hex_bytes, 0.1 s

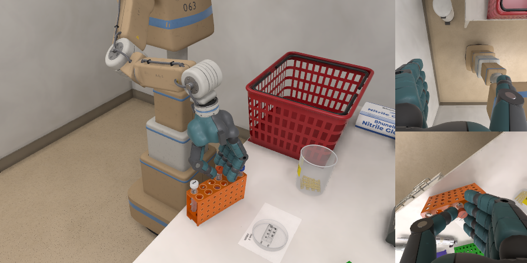R 66 582 670, 19 98 -4, 92 -16 37, 12, tips 0 -20 179, 43 17 183, 14 17 183, -14 17 183, -43 17 183. L 331 229 1577, 0 100 0, -56 0 -83, 156, tips 0 97 180, 43 -93 183, 14 -93 183, -14 -93 183, -43 -93 183. Camera 1617, 1 57 82, 100 -2 0

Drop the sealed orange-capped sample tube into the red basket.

7F181577E800800800FFF800800800800800800800800800800800800800800800800800800800800800000800800800800800800800800800800800800800800800
